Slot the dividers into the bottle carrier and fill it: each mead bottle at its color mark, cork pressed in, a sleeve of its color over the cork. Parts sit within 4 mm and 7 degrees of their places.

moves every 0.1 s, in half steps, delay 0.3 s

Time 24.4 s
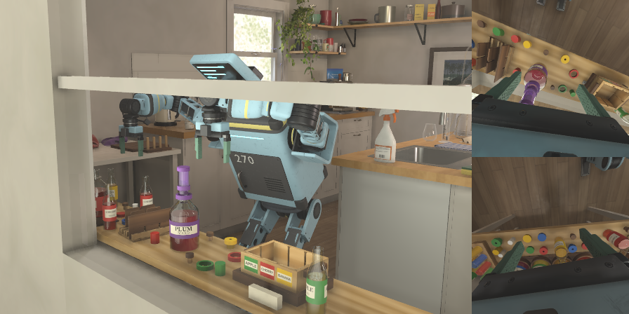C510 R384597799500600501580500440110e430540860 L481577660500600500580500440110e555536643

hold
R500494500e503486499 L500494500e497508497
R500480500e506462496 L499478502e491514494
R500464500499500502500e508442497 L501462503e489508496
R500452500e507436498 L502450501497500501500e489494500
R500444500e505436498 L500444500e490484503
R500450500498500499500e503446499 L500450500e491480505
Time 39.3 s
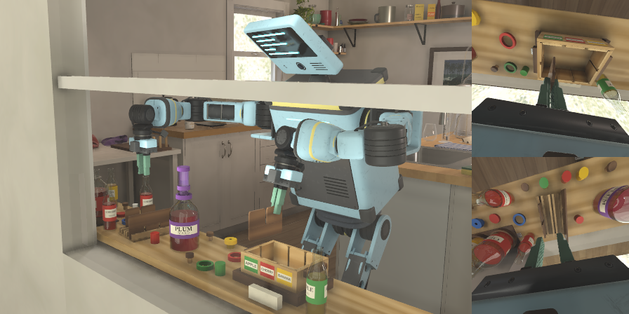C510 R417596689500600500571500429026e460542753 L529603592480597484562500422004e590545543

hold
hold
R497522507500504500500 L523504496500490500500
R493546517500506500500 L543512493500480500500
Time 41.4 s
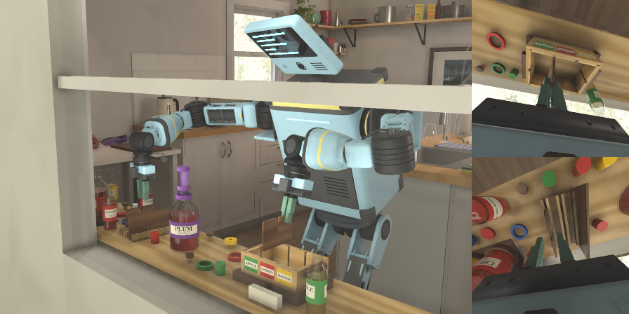C510 R415621696500600500564500423026e461546754 L537609591482597482571500429004e595550541

R502530501 L499524497
R500526500 L500534500
R499516502 L500538500
R500506500 L501542503
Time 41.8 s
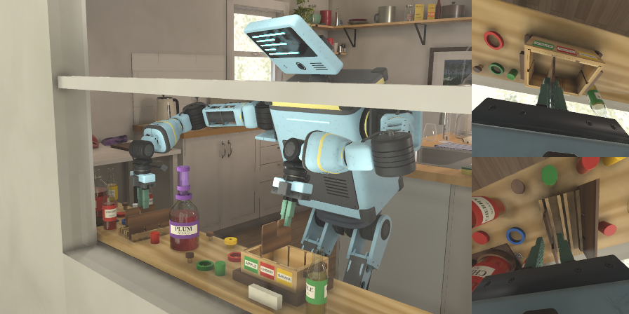C510 R415630696500600500564500423026e460548752 L536612590482597482571500430004e595551541

L502542501
L502540501
L500540500
L499540502
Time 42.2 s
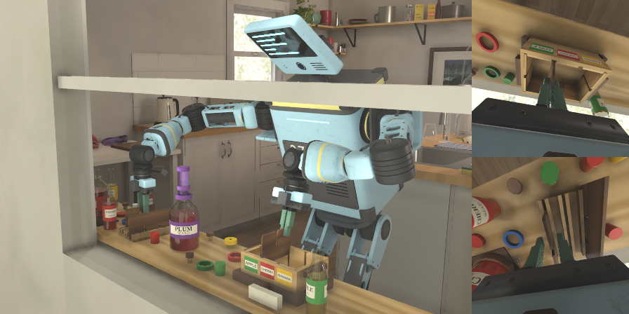C510 R415633696500600500564500423026e460549751 L536621590482597481571500430004e595557542

L499534502
L502528501
L502516501
hold
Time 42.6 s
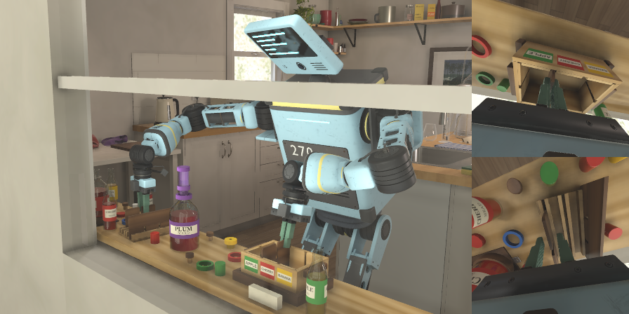C510 R415633696500600500564500423026e460549751 L536629590482597482571500430004e595561543

hold
hold
hold
L500500500500500500500
hold
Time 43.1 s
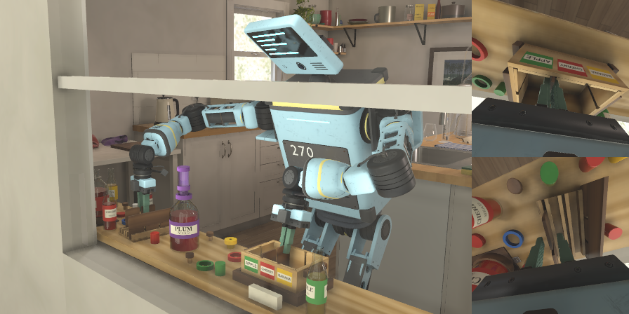C510 R415633696500600500564500423026e460549751 L536632590482597481571500430004e595563543

hold
hold
R500500500502500501474 L500500500500500500540
hold
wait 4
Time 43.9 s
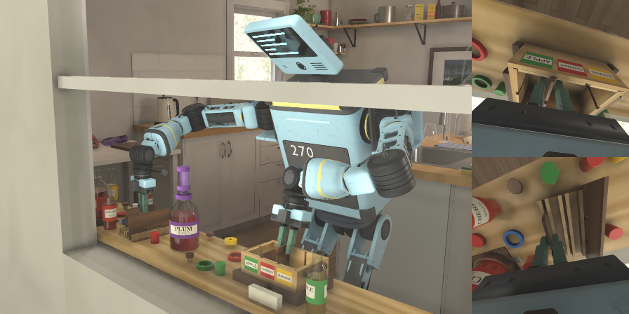C510 R415633696500600501564501423005e460549751 L536632590482597481571500430028e595563543

R500488500 L501490498
R503458497 L501464496
R507426492 L507436488501500498500
R519408484 L519422473504500495500
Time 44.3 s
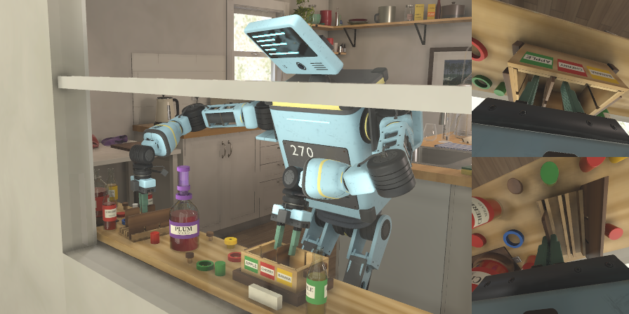C510 R415633696500600501564500423004e460549751 L536632590482597482571500430044e595563543

R529402475498498499500 L531424454507500494500
R537402465 L541438434507500492500
R545408457 L546454421508500490500
R548412454 L549464414511500489500
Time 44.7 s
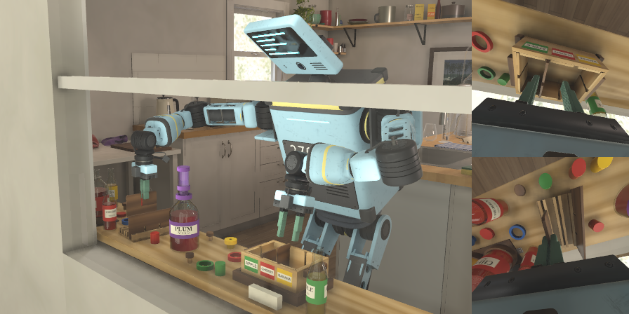C510 R418617693500600500564500423004e461546754 L539618586484597483571500430044e599556541

R551414453501498498500 L547468413511500489500
R551414453 L541468411510500491500
R551414453e483480472 L532468407508500490500
R549414452e482476465 L523468404508500490500
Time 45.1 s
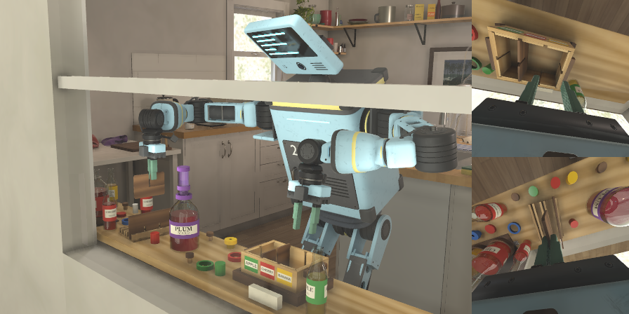C510 R429595683499600500565500424004e461543753 L550608567491599491571500430044e623546537

R549412452501498498500e479478460 L511468406507502492500
R551414453e478476451 L496470412505502493500
R553416452e479472449 L484476425502500494500
R554416450e481464443 L480478443501500496500
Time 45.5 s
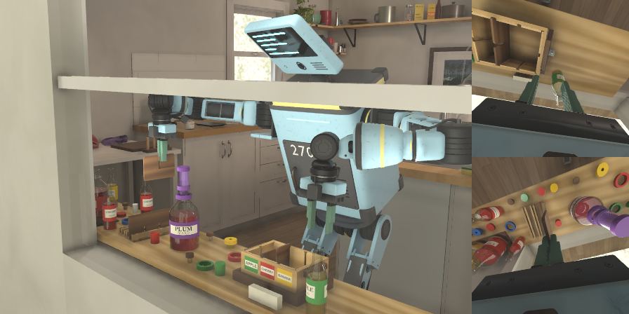C510 R438578675499600500565500424004e458540748 L555601549497600497571501430044e632543537

R557428447500498500500 L486490464
R565438439e485460434 L491492484
R574460432501498498500e488456431 L498500495
R578480427e491462425
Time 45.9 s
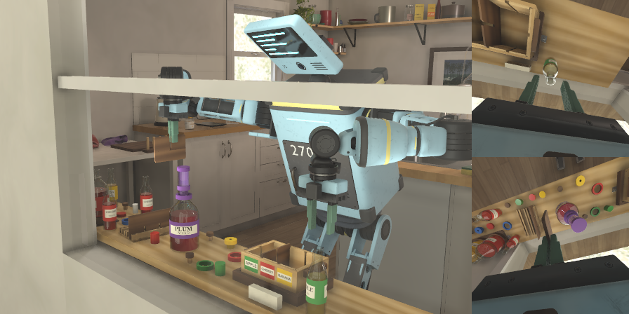C510 R449560664500600500566500425004e453534737 L552596535500600500570500429044e629541537

R579498424498498499500e492474422
R579518426e495486421
R578528427499498497500e500488418
R577536429
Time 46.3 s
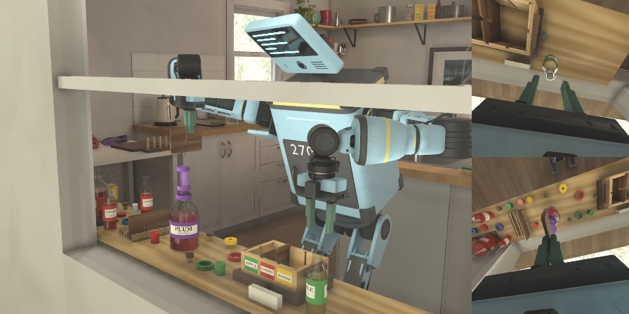C510 R465553649499600501567501425004e451525722 L551596534500600500570500429044e628540537

R576542431500498500500
R575546430
R575546430498498499500
R574546432498498499500
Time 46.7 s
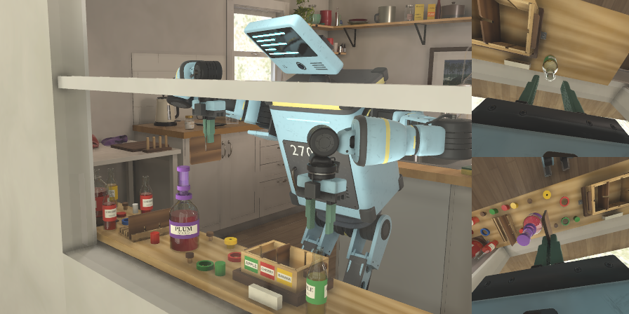C510 R481559634500600500568500426004e451522704 L551596534500600500570500429044e628541537

R573546434e529508410
R574546432500498500500e535506411
R572546432e538514414
R575546430498498499500e544518414
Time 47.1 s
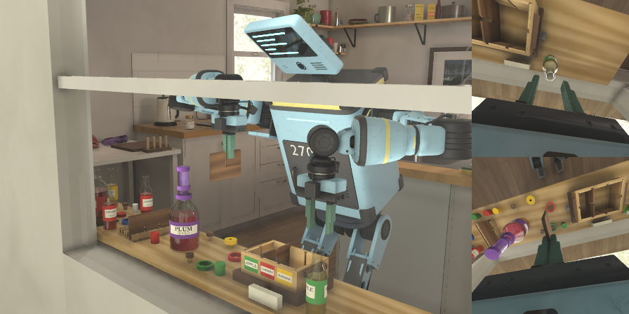C510 R499571617500600500569501427004e456525679 L551596534500600500570500429044e628541537

R574548432e550522416
R574544432498498499500e554522422
R574548432e558538424
R574548432e566538425
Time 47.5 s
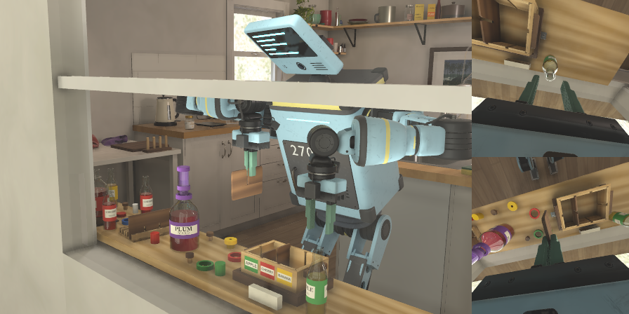C510 R513580604499600500570501428004e463527665 L551596534500600500570500429044e628541537

R573548434500498500500e569532433
R570548435e573528439
R565556439e572534449
R552566450498498499500e564538458
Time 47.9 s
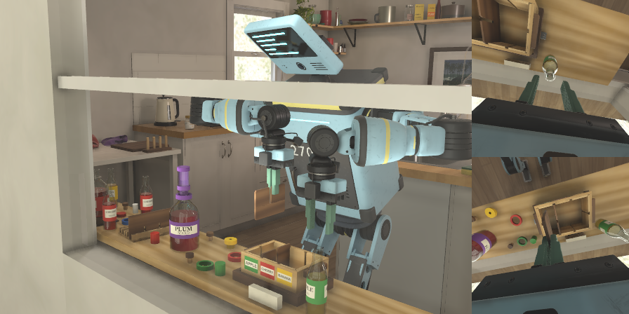C510 R528590590500600501570501429004e475534648 L551596534500600500570500429044e628541537

R537570465e547540473
R521562480e527536485
R508542490e513522494
R501522496
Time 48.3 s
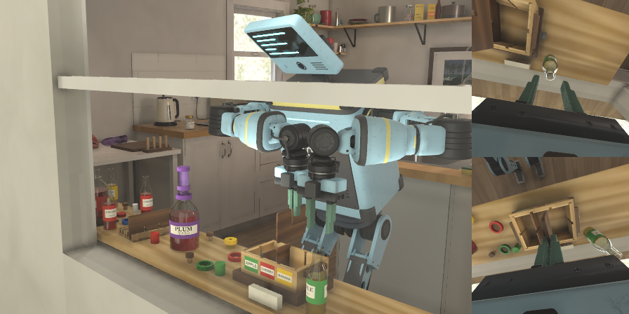C510 R542605577500600501571501430004e493543635 L551596534500600500570500429044e628541537

hold
hold
hold
hold
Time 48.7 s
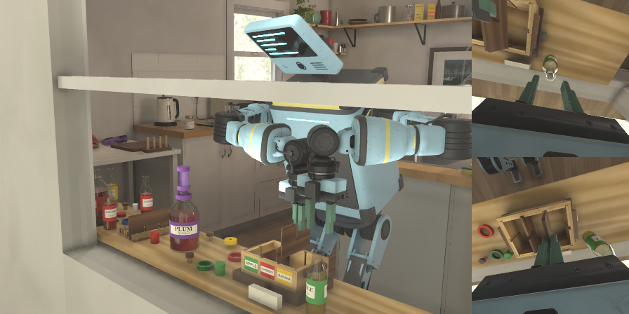C510 R543610576500600500571500430004e495546634 L551596534500600500570500429044e628541537

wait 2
R495504502
R492510503
R490512505500502500500
R492514503
R495524502
R497534501
